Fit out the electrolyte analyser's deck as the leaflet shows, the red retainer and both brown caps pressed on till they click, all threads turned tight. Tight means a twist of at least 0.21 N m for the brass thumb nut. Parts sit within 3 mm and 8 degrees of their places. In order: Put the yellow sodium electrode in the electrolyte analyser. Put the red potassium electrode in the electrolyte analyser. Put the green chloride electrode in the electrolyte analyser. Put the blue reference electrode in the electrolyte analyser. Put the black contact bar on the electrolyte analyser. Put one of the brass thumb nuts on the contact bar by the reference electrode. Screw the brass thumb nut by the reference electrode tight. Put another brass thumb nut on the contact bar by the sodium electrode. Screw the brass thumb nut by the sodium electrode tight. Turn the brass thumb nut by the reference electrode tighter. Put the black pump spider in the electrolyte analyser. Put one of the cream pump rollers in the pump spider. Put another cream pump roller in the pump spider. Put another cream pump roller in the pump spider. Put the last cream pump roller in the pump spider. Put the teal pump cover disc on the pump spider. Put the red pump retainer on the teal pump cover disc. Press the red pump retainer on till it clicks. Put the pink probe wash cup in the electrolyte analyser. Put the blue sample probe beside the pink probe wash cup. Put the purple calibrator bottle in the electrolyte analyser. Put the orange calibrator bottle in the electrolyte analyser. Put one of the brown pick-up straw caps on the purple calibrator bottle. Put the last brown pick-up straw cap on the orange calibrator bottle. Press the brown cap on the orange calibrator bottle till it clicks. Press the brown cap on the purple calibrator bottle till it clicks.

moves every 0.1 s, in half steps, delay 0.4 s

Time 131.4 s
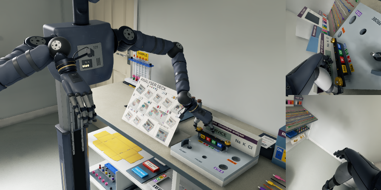C523 R456606469500600500566500424096t515488623i521606624m504606625r487607622l472604602e368592475 L590693604522591535413502550057t515504624i515406626m506456574r490460566l478461559e549601664

L511500470t506487502e507508481
L499500470t508494501e507506481
L488500476t507500500
L482498486t502506499
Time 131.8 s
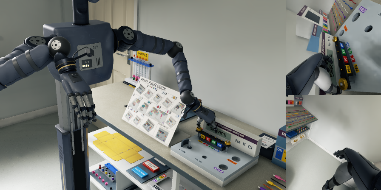C523 R456606469500600500566500425096t515488623i521606624m504606625r487607622l472604602e368592475 L595693606522591535413501550056t509502624i515406626m506456574r490460566l478461559e549600664

L478498495t499510499
L479500503t498510499
L478502511t498513499
L479502519t497516499
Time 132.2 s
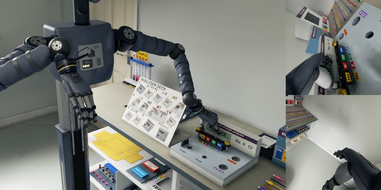C523 R456606468500600500566500424096t515488623i521606624m504606625r487607622l472604602e367592475 L596693600522591535413502550044t516490626i515406626m506456574r490460566l478461559e550602660

L484502519t497520498
Lt495524497
L494504517t494526496
R499498506 Lt491526495
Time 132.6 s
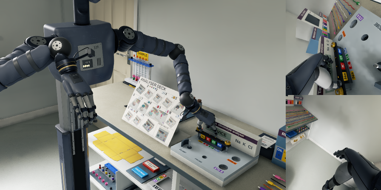C523 R457606468500600500565500424096t515488623i521606624m504606625r487607622l472604602e367592475 L592693599522591534413502550042t517488625i515406626m506456574r490460566l478461559e550602661

L495504515t492513498i500503500
L482506513t493499499i500511500
L479498501t497487501
L486486497t498501500i500510500
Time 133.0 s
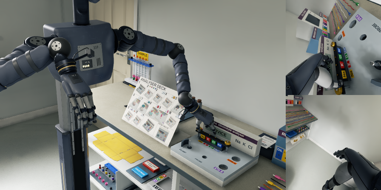C523 R456606468500600500565500424096t515488623i521606624m504606625r487607622l472604602e367592475 L591692599522592534413503550043t521489626i515406626m506456574r490460566l478461559e550602662

R501500498 L497472496t499501500i500499500
R499500497 L501458498504492500500t500494500i500505500m500500499r500500499
L498450499508482497500t501483500i501511499m500500497r500500497l501500498
L496456503513470496500t500496500i500504500m500500501r500500501l500500501
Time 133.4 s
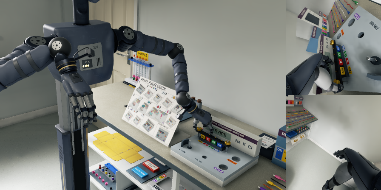C523 R456606469500600500566500425096t515488623i521606624m504606625r487607622l472604602e368592475 L588693601522591535413502549049t517499625i515413626m506456574r490460566l478461559e549602662

L496470507519458494500t500494500i500502500r500500501l500500501
R503500499 L497480505522452493500t500498499
L500488504522452496500t500498500e514534438
L501492503523452498500e513530435
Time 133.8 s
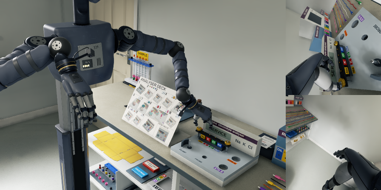C523 R456606469500600500566500425096t515488623i521606624m504606625r487607622l472604602e367592475 L587685601520590538410501544036t515490625i515422626m506456573r490460565l479461559e550600663

R500500500 L500494504524452501500t500493499i500508499m500500499r500500499l501500499
L499494506523452503500t500497500i500500499m499500500r500500501l501500500
L499494506523452503500t500498500i500498500
L499494506521454506500r500500501e511502429
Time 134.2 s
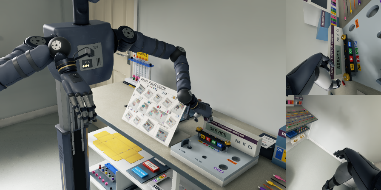C523 R456606469500600500566500424096t515488623i521606624m504606625r487607622l472604602e368592475 L586680603508583555401501513030t515485624i515424626m506456575r490460566l478461560e552606653

L499496506521454508500e522468421
L504496509521454508500m501500500e522458417
L503502511520454510500e511470420
L501526512517458511500e497498422
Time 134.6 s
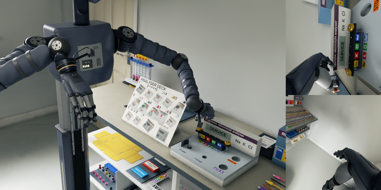C523 R456606469500600500566500424096t515488623i521606624m504606625r487607622l472604602e368592475 L585678604485572567403500478026t515482624i515425625m506456574r490460566l479461559e554612639

L500550509511466510500e483528428
L499566506506480505500e473546439
L500568504
L499554502
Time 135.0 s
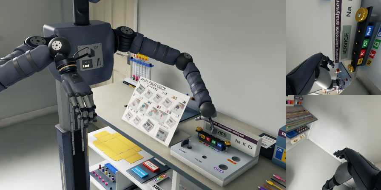C523 R456606468500600500566500424096t515488623i521606624m504606625r487607622l472604602e368592475 L584677606457560568416500446028t515483625i515424625m506456574r490460566l479461560e557605623

L499534502
L500516500
hold
hold
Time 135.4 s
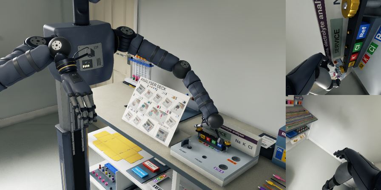C523 R456606468500600500566500424096t515488623i521606624m504606625r487607622l472604602e368592475 L584688607443554563426500433028t515483625i515424625m507456574r490460566l479461560e552613609

hold
hold
L502500501
hold
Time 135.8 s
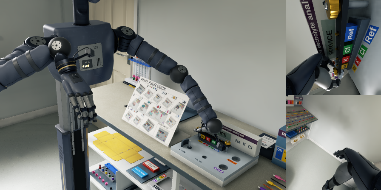C523 R456606469500600500566500424096t515488623i521606624m504606625r487607622l472604602e368592475 L584694607444554563426500433028t515483625i515424625m507456574r490460566l479461560e550617606

hold
hold
L499500502t500494500i500505500
L498500504
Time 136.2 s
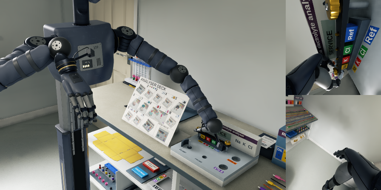C523 R456606469500600500566500424096t515488623i521606624m504606625r487607622l472604602e368592475 L584694607444554563426500433028t515483625i515424625m507456574r490460566l479461560e550617606

Li500505500
Lt500495500i500505500
Lt500495500i500505500
Lt500495500i500505500
Lt500495500i500505500
Lt500495500i500501500
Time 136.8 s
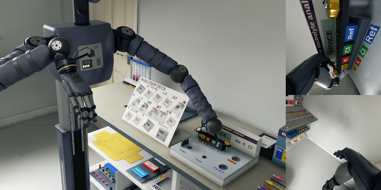C523 R456606469500600500566500424096t515488623i521606624m504606625r487607622l472604602e368592475 L584694608444554563425500433020t515478625i515428625m507456574r490460566l479461560e550617607

Lt500491498i501510498r500500499
L500500500t502473490i504527490m500500497r500500497l500500498
Lt505458478i508542477
Lt507455474i510545473m500500497r500500497l500500497
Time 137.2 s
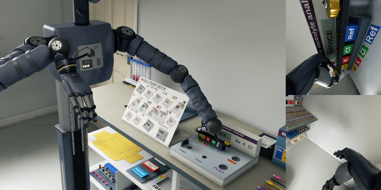C523 R456606469500600500566500424096t515488623i521606624m504606625r487607622l472604602e368592475 L584694608444554563426500433013t515473625i515433626m507456574r490460566l479461560e550617607

Lt506454474i510546472m500500497r500500497
L504498497500504500500t506455475m500500497r500500497l501499498
L505500498500508500500t506456475m500500497r500500497l501499498
L505500498500514500500m500500497r500500497l500499498
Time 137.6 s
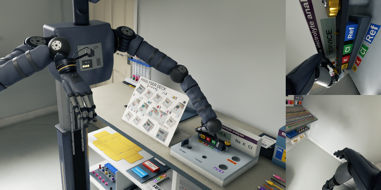C523 R456606469500600500566500424096t515488623i521606624m504606625r487607622l472604602e368592475 L583694608444554563426500433009t515469624i515435625m507456572r490460564l479461558e550617607

L504498497498520499500
L502498496498526499500m500500497r500499497l500500498
L502500496500530500500
L503500495500532500500m500500497l500499498
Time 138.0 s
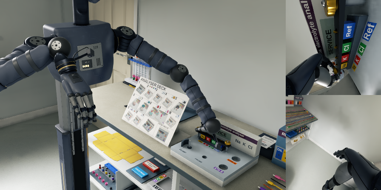C523 R456606468500600500566500424096t515488623i521606624m504606625r487607622l472604602e368592475 L583694608446553565423500436008t515468624i515434625m507456568r490460560l479460555e550616608

L503498495501532498500
L501498494499534497500t505458476m500499498r499499499l500499499
L501500494498534499500e510480516
L501500494500534500500
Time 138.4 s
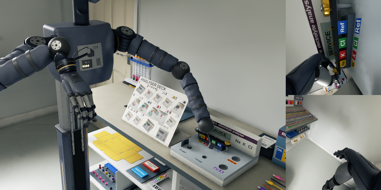C523 R456606469500600500566500424096t515488623i521606624m504606625r487607622l472604602e368592475 L583694608459553574413499451008t516468624i515433625m507456565r491459557l479460553e552614612

L501500494500534500500i511548471r500499499l500500499
L501500494498534499500
L501498494498534499500
L501498494500534500500
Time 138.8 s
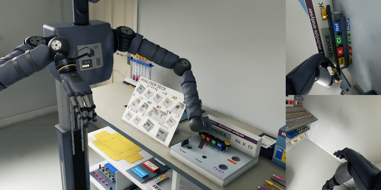C523 R456606469500600500566500425096t515488623i521606624m504606625r487607622l472604602e368592475 L583694608477554581404500473008t516467623i515433625m507455563r490458556l478458552e554611617

L500500496500534500500
L500500496498534499500
L499500497498534499500t503459477
L501500498498534499500e506484514
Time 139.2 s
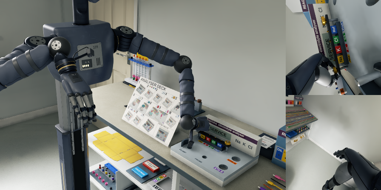C523 R456606469500600500566500425096t515488623i521606624m504606625r487607622l472604602e368592475 L582694608496554584400500496008t516467623i515432625m507455563r490457556l478458551e556608621

L501500498500534500500t502461478i511550470
L502500496500534500500
L502500496500536500500
L501500498498536499500e499500538
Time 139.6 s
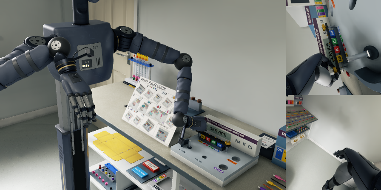C523 R456606469500600500566500424096t515488623i521606624m504606625r487607622l472604602e367592475 L582694608515554583402500519008t517466623i514431625m507455563r490457556l478458551e557606625

L501500498498536499500e495508545
L501500498498536499500e494504546
L502500496498536499500t500462480i511552469e494500546
L502500496498536499500
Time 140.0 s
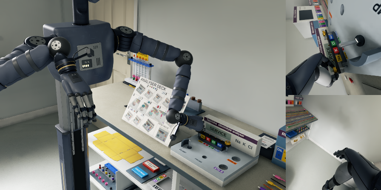C523 R456606469500600500566500424096t515488623i521606624m504606625r487607622l472604602e368592475 L582694608534554577409499541008t518466623i514431625m507455563r490457556l478458551e558604628

L502500496498536499500e494496538
L502502496498536499500e492496543
L504502505501534498500
L506500505499530497500e493490539
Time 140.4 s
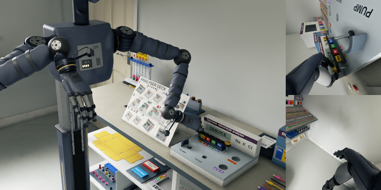C523 R456606469500600500566500425096t515488623i521606624m504606625r487607622l472604602e368592475 L582694609548554569419499558007t519465622i514430626m507455563r490457556l478458551e556604638

L509500509499522497500t501461478i509546472e494492533
L513500509500512500500
hold
L505502503500498500500t500465481i508540476
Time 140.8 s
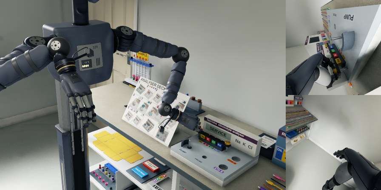C523 R456606468500600500566500424096t515488623i521606624m504606625r487607622l472604602e367592475 L580694607565554553437499578004t517465623i516437624m507455563r490457556l478458551e555603645

Lt498470485i506537480
Lt498473488i506534483m500500501r500500501l501500501
Lt503472487i505529487
Lt502475489i504525489m500500502r500500502
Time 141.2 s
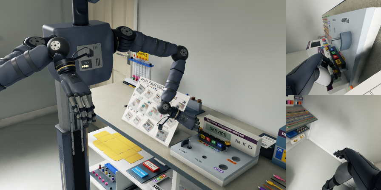C523 R456606468500600500565500424096t515488623i521606624m504606625r487607622l472604602e368592475 L580694607569555547444499583002t517464622i517438624m507455563r490457556l478458551e555603649

Lt501480492i503520492m500500502l500501502
Lt500487495i501513495l500501501
R502500501 L508502506t499496499i500505499m500500499r500500499l500500499
R502500501 Lt500502500i501500500l500499499
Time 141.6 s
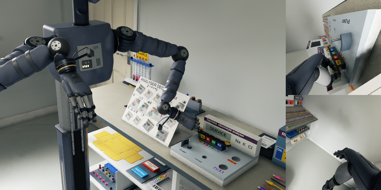C523 R456606468500600500566500424096t515488623i521606624m504606625r487607622l472604602e368592475 L580694606568555548443500582001t516464623i516440624m507455563r490458557l479458551e555603649

L508494506t500503500i501498500
L510490507501498498500t499503500i500497500
L516488513501490498500t499504500i500496500
L521490515502478496500t498515501i499486501m500501505r500502503l501502503
